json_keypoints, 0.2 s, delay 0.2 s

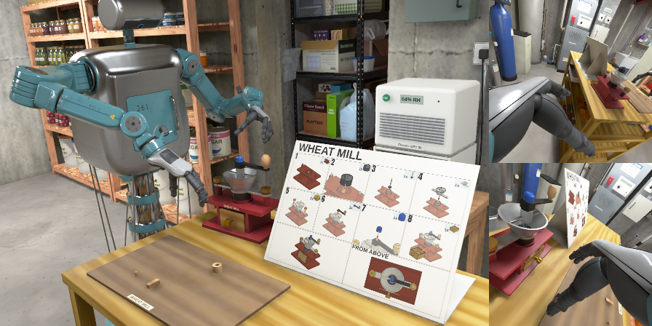R 575 -265 133, 0 22 -98, 100 3 0, 95, tips 16 -8 124, 24 102 125, 7 103 125. L 388 215 167, 4 -82 -57, -99 -12 9, 96, tips 15 12 123, 21 -106 124, 4 -106 125. Base. Camera 1426 -994 550, -64 71 -29, 76 65 -7
{"right": {"points": [575.3, -290.8, 250.1, 517.4, -266.4, 132.7, 632.7, -263.3, 133.2], "thumb": [15.6, -8.1, 124.3], "index": [23.7, 102.0, 125.3], "middle": [6.7, 102.5, 125.4]}, "left": {"points": [383.0, 314.1, 234.8, 330.8, 208.6, 172.2, 445.5, 222.0, 161.3], "thumb": [15.1, 11.9, 123.1], "index": [21.2, -105.6, 124.3], "middle": [4.1, -106.2, 125.3]}, "base": [0.0, 0.0, 0.000]}

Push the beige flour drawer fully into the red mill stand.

{"done": true}
